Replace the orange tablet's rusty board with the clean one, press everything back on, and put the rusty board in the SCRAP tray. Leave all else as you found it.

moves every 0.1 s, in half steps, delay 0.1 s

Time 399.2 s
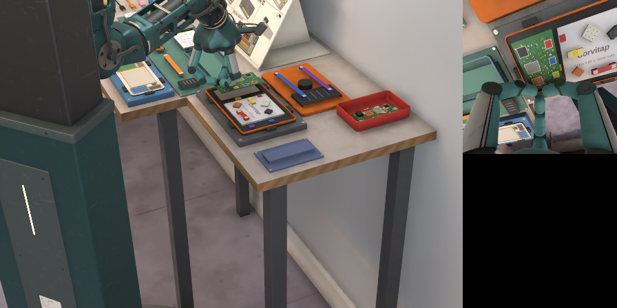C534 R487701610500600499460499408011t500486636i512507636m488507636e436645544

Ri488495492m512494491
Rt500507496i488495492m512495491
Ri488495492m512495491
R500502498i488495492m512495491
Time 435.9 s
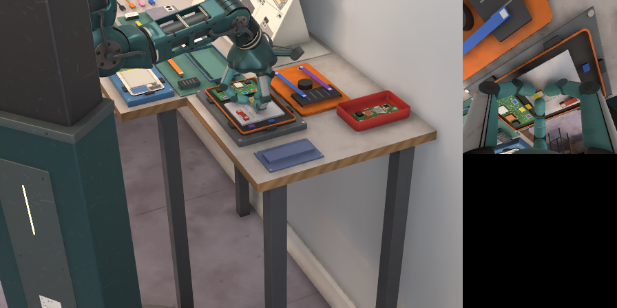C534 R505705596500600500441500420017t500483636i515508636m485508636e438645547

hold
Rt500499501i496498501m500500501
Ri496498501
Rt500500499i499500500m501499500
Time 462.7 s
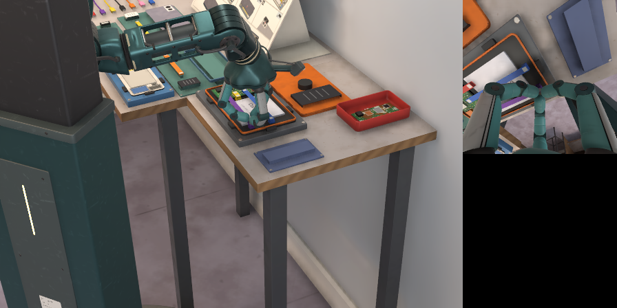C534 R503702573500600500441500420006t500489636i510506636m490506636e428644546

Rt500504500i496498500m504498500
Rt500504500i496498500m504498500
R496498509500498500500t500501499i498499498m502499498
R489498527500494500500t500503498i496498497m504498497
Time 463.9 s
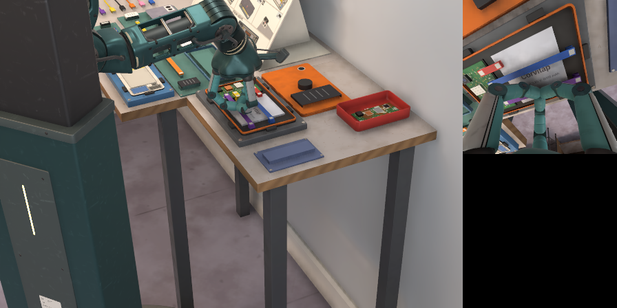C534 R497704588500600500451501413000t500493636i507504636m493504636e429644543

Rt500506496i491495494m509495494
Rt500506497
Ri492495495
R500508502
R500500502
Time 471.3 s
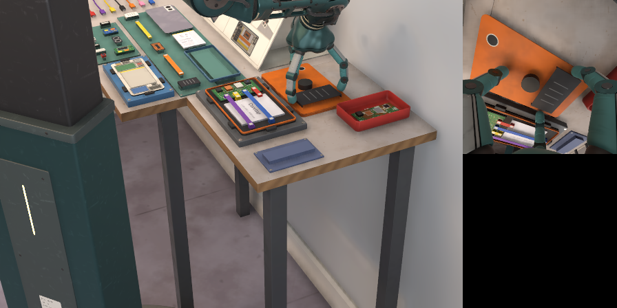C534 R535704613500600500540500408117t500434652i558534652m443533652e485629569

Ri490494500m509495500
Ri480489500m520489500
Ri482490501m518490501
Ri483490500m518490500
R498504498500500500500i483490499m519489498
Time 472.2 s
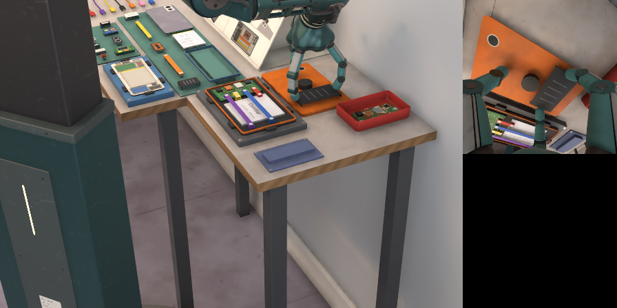C534 R535703613500600500539500408103t500433652i549528653m451528653e485629569

hold
R498504500
R498500500
R500496500
R500490500
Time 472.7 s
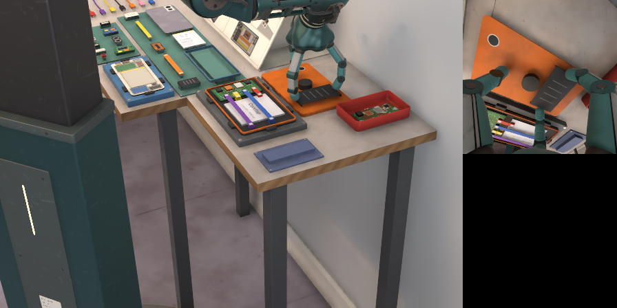C534 R535703613500600500540500408103t500433652i549528653m452528653e484630569

R500484500
R498480498
R500480500
R500484500
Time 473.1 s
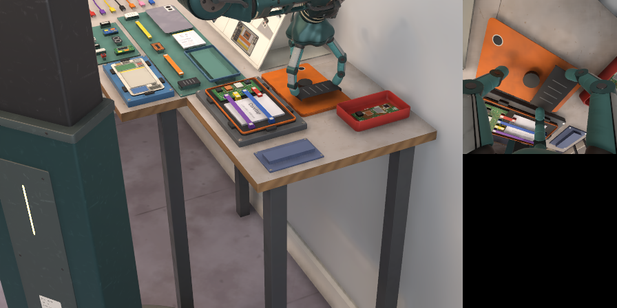C534 R535700613500600500539500408103t500433652i549528653m452528653e483630569

hold
R500496500
hold
hold
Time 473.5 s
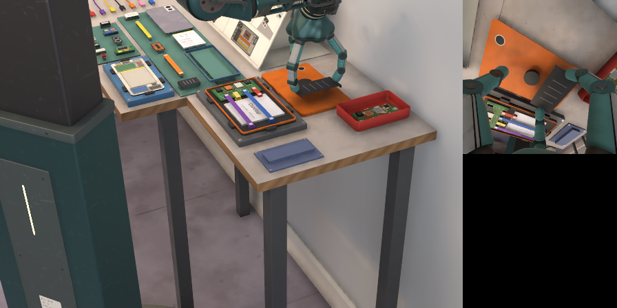C534 R535698613500600500539500408103t500433652i549528653m452528653e483630569

R492494502
R480488502
R456488504
R434492507
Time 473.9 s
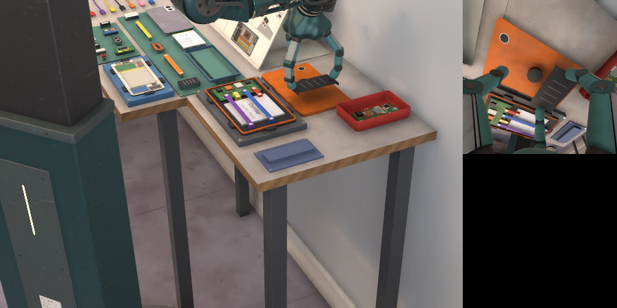C534 R533696613500600500539500408103t500433652i549528653m452528653e481632568

R414496508
R402500509500498500500
R396502510
R398502509
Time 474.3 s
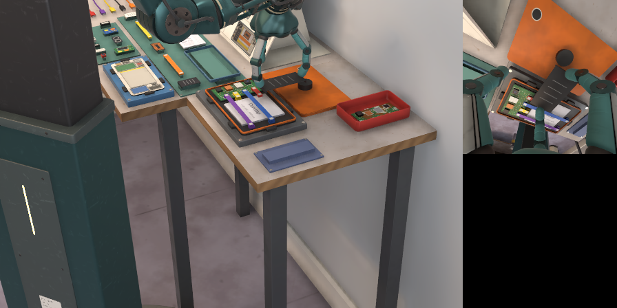C534 R514696615501600500540500408103t500433652i549528653m452528653e467639564

R408502509
R422504507
R446508506
R468514504
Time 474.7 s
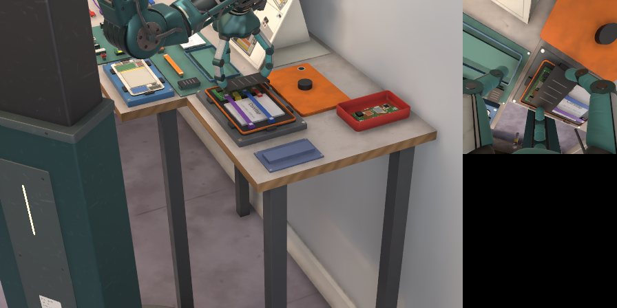C534 R496696617501600500540500408103t500433652i549528653m452528653e453643559

R486516503
R496516499
R500514500
R500514500
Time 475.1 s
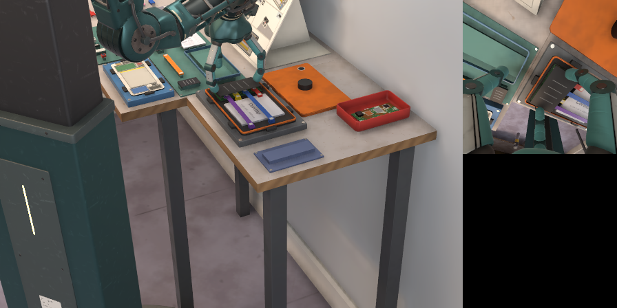C534 R493699617500600500540500408103t500433652i549528653m452528653e450644557

R500514500
R500518500
R500522500
R500526500500498502500
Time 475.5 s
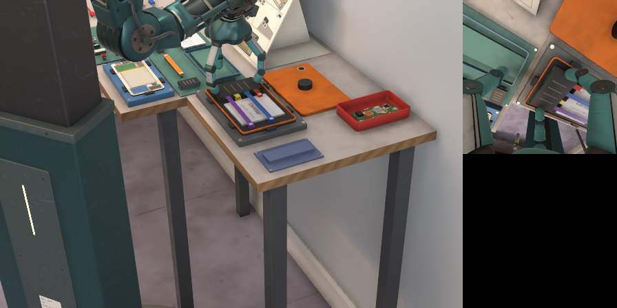C534 R493700617501600500540499408103t500433652i549528653m451528652e451644558

hold
hold
R500520498i489493500m515492500
R500518498i496498500m505497500
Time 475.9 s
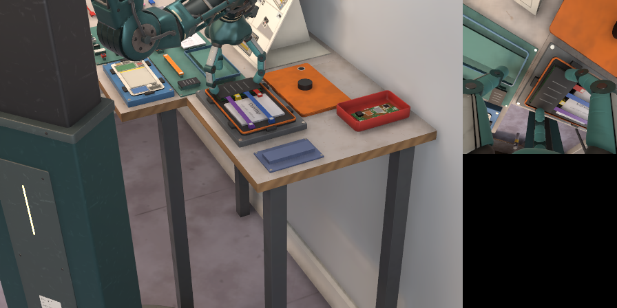C534 R493700617501600499540499408103t500433652i549528652m451529652e451644558

R500514498t500499500i501500500m499500500
R500512498t500498500i501501500m499501500
R500508498t500497500i502501501m498501501
R500506498t500497500i503502501m497502501
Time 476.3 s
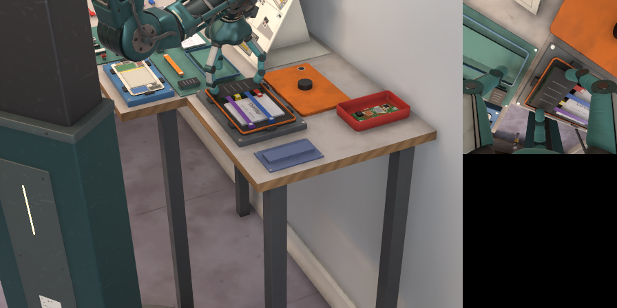C534 R493700617501600499540499408104t500433652i549528652m450529651e451644558

R500502498t500495500i508505501m492505501
R500500498t500499500i511506500m490506500
R500492498t500503500i510506499m490506500
R500482500i504502499m497502500
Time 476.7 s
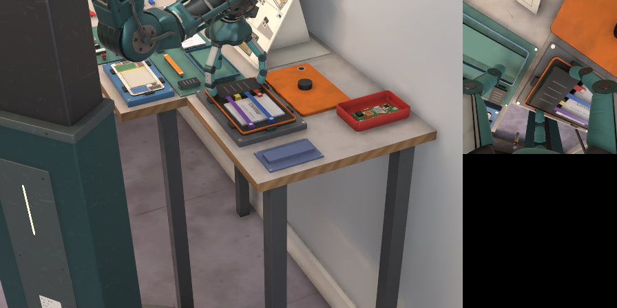C534 R493700617500600500541500409119t500429652i557533653m443533652e451644557

R500474500t500504500i499500500m501500500
R500472500
R500482500
hold
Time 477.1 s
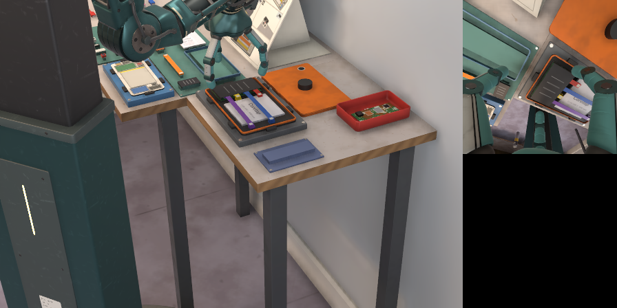C534 R493695617500600500541500409117t500434652i558534652m442534652e451644557

R500500500
hold
R502500500t500501500i498499500m503498500
R516500499500504500500t500507500i493496500m508496500
R534500498500508500500t500511500i490494500m511494500
R560500497500512500500t500510500i490494500m511494500
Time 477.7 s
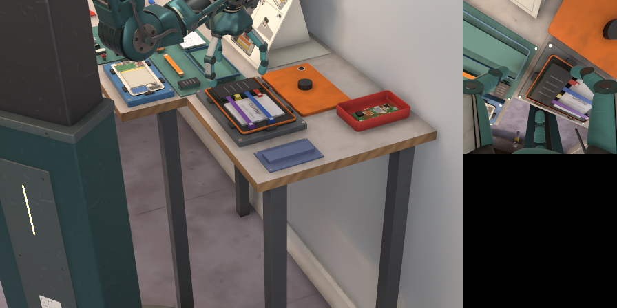C534 R494695617500600500540500408112t500435652i556532653m445532652e451644558

R581500497500516500500t500507500i490494500m511494500
R595500494500520500500t500504500i490494500m511494499
R597500494500520498500t500504500i490494497m511494495
R597500494500520498500t500506500i490494492m510494490
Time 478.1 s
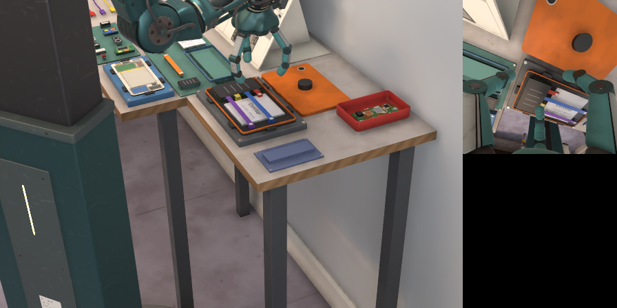C534 R507695616500600500531500405088t500445652i545526653m456525652e460641562

R589500495500518500500t500509499i490494488m511494485
R571500497500514500500t500512494i489494487m509495489
R546502497500510498500t500512490i496498493m504498493
R522502498t500511487i497498495m502499498
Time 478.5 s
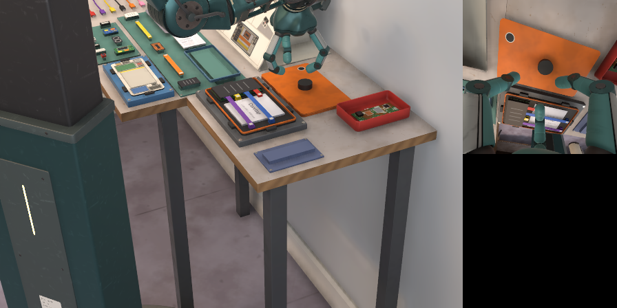C534 R526695615499600500518500402062t500453652i532518643m470517640e473636566

Rt500510491
Rt500508499i492496495m507496497
Rt500496504i499500499m501499500
Rt500498500i500500501
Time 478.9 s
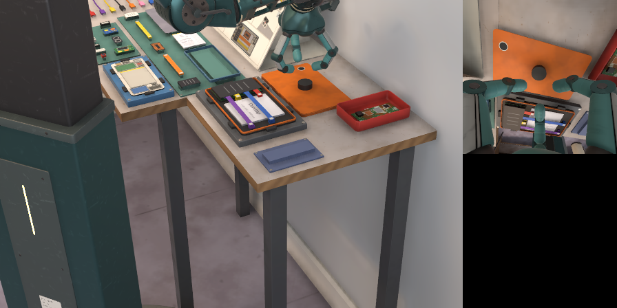C534 R531695615500600500515500401044t500469639i526515636m474515636e475635566

Rt500500495i502501502
R505510503t500504495i497498499m502499499
R510526510t500510495i487493493m512493494
R513544514t500500499i499499500m501500500
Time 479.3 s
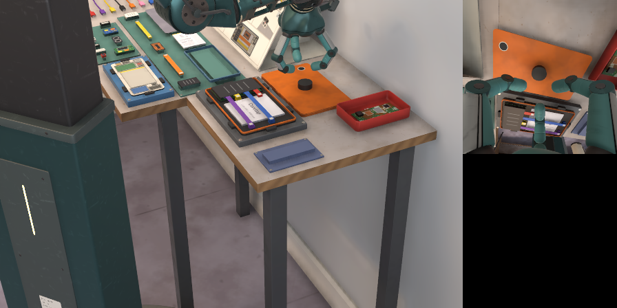C534 R531696615500600500515500401043t500469637i525515636m475514636e475635567

R512558510t500499500i504502502m496502502
R507554505t500497501
R502536502
R500518500
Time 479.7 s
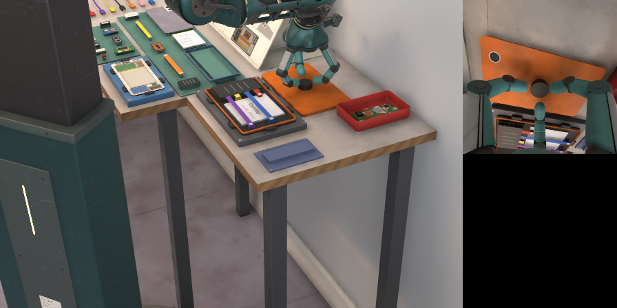C534 R533706617500600500515500401040t500470637i524514636m476514636e479632569

R500506500
hold
hold
Rt500507500i496498500m504498500
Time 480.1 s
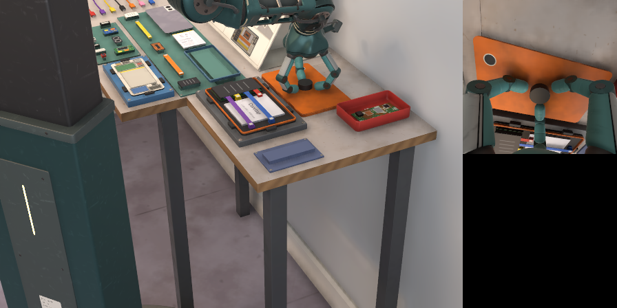C534 R533709617500600500515500401043t500470637i526515636m474515636e480632570

hold
Ri496498500m504498500
Rt500503500i496498500m504498500
Rt500502500i496498500m504498500
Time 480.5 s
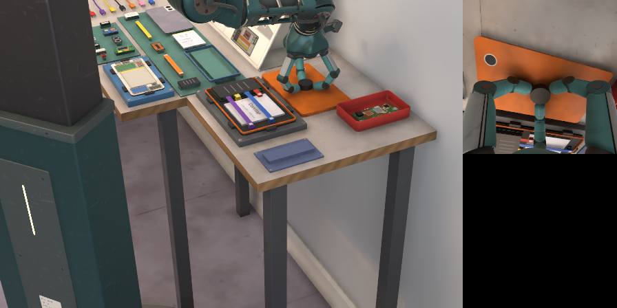C534 R533709617500600500515500401033t500477636i522513636m478513636e480632570

Rt500502500i496498500m504498500
Rt500503500i501500500m504498500
Rt500502498i495497497m505497497
Rt500509493i486492490m514492490
Rt500514489i478487482m520488483
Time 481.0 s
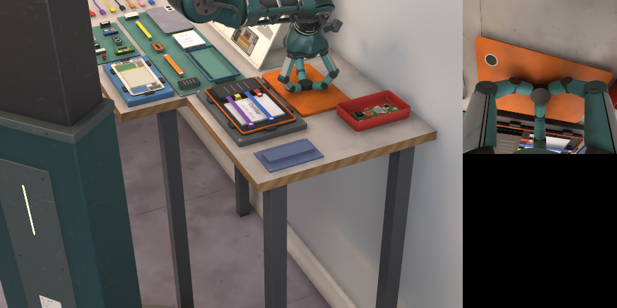C534 R533709617500600500515500401028t500479637i521512637m481511637e480632570

R500498500t500511493i483490488m516491488
R500494500
R500492500
R500490500
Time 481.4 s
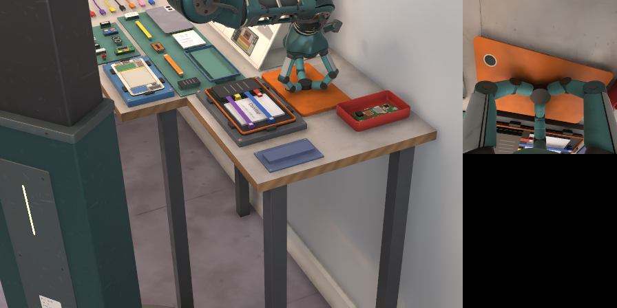C534 R533708617500600500515500401026t500480635i519511636m482510636e480632570

R500486500
R500482500
R500480500
R500482500
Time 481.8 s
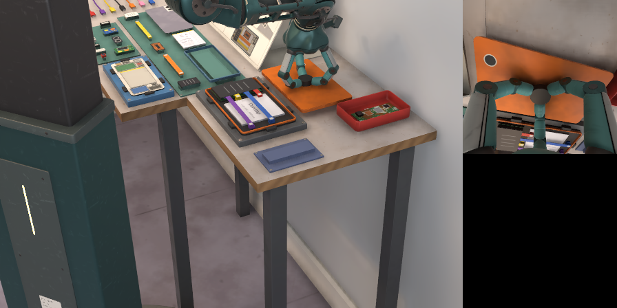C534 R533706617500600500515500401026t500480635i519511636m482510636e479633569

R498486500t500512492i481489486m518490486
Rt500514491i479488484m520488484
R500498500t500516489i477486481m522487481
hold
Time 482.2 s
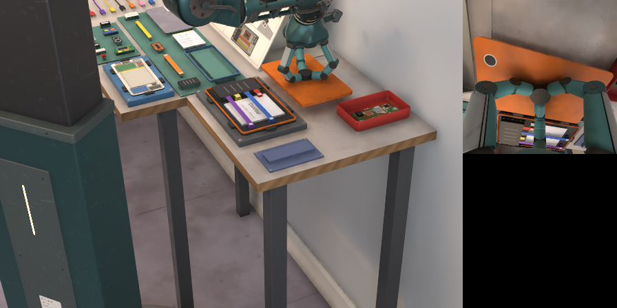C534 R533703617500600500515500401026t500480635i519511636m482510636e478633569

hold
R495490497
R488482492
R474480483
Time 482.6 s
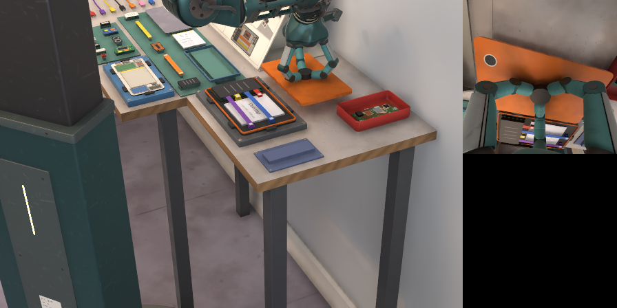C534 R533702617500600500515500401026t500480635i519511636m482510635e478633569

R458484471
R439490459
R427496451
R418498446
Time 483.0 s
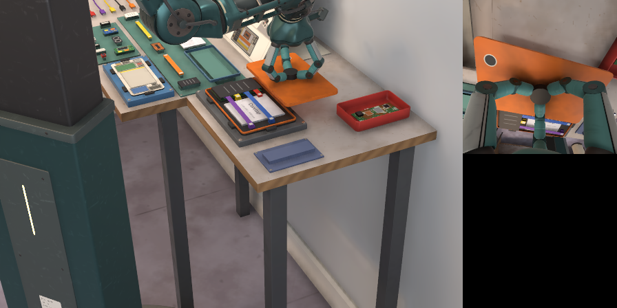C534 R523699610501600500515500401026t500480635i519511636m482510635e468639563

R418500446
R430504452
R443506460
R462512473
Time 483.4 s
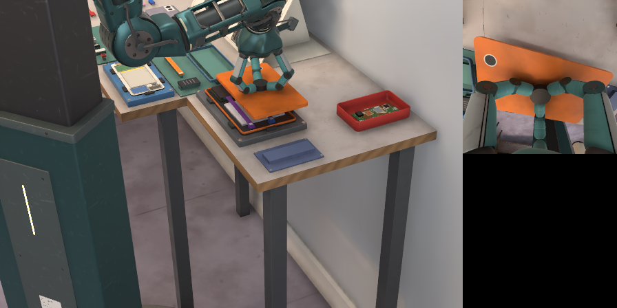C534 R507699599501600500515500401026t500480635i519511636m482510635e451644554

R479516486
R491516496
R498516498
R500516500
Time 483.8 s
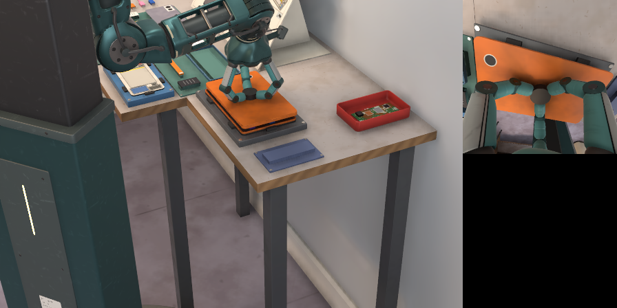C534 R503702596501600500515500401026t500480635i519511636m482510635e445645551

R500512500
R502512502
R502518502
R502522500
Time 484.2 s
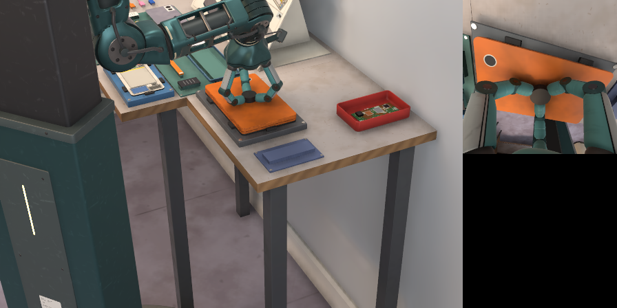C534 R502703596501600500515500401026t500480635i519511635m482511635e445645551

R502526500
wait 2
R504522501t500512493i482490488m518490488
R504518501t500504498i493496497m507496497
R504516501t500499500i500500501m500500501
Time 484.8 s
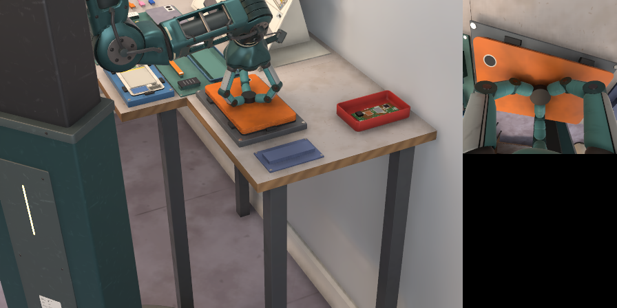C534 R502704596501600500515500401026t500480635i519511635m481511635e445645551

R504512501t500498500i501500500m499500500
R504508501t500497501i502501501m498501501
R502506500t500497501i502501501m498501501
R502502500t500493502i506503502m495503502
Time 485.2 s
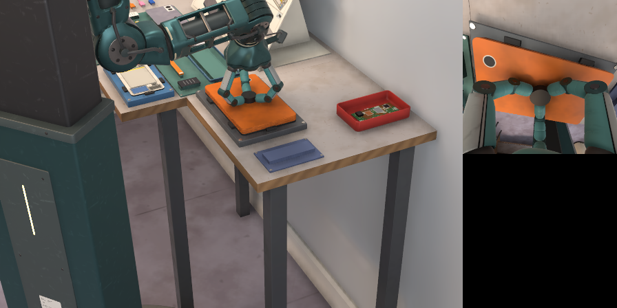C534 R502704596501600500515500401028t500478634i519511634m481511634e445645551

R502498500t500491502i507504502m493504502
R502492500t500491503i508505503m492504503
R500484500t500493502i507504502m494504502
R500476500t500498501i498499499m502499499
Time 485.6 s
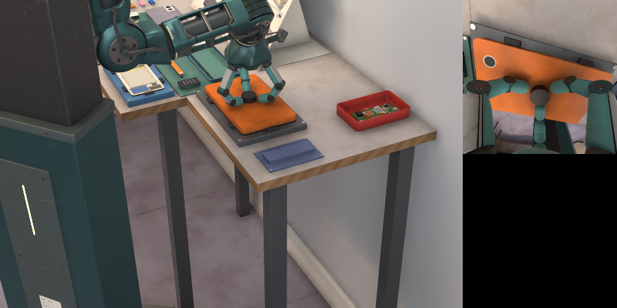C534 R503703596500600500515500401042t500470636i525515636m475515636e445645551

R500470500t500506498i489494495m511494495
R500450500t500501500i498499499m502499499
R498434498t500508496i492496496m508495496
R495436497t500499501i505503503m495503503
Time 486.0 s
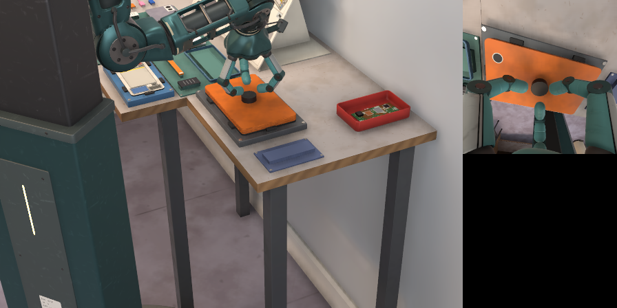C534 R503696596501600500515500401035t500471636i521512634m479512634e445645551

R491450494
R486472490t500497502i505503503
R484490489
R488498492
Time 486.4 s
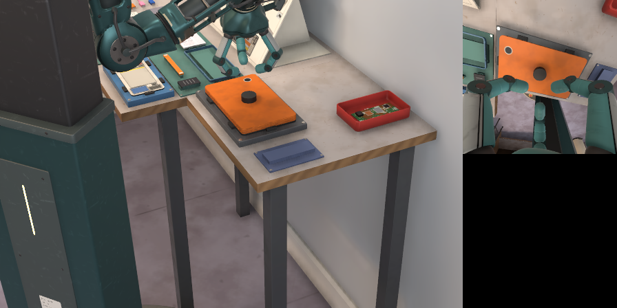C534 R501685595501600500515500401041t500471637i525514636m475514636e445645551

hold
hold
hold
hold
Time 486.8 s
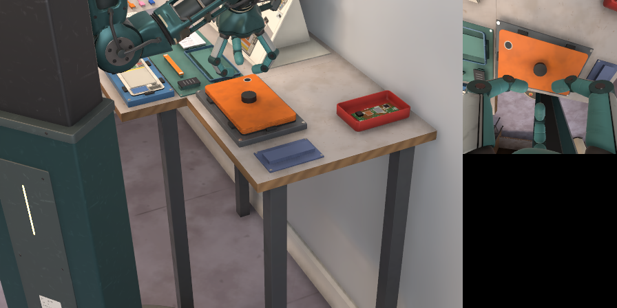C534 R499685594500600500515500401043t500470637i525515636m474515637e444645550

hold
hold
hold
hold
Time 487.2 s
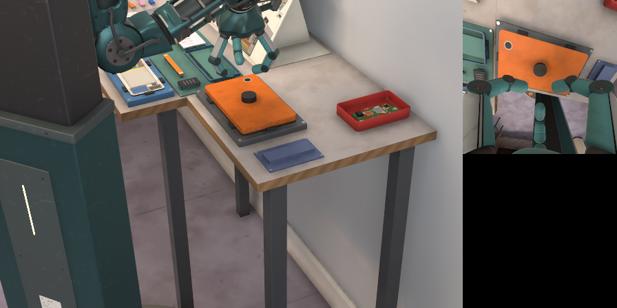C534 R499685594500600500515500401043t500470637i525515636m474515637e444645550

hold
hold
hold
hold
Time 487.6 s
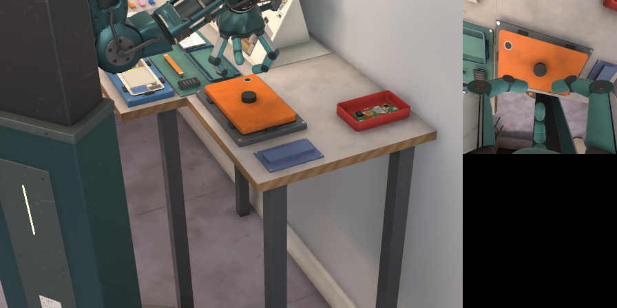C534 R499685594500600500515500401043t500470637i525515636m474515637e444645550

done
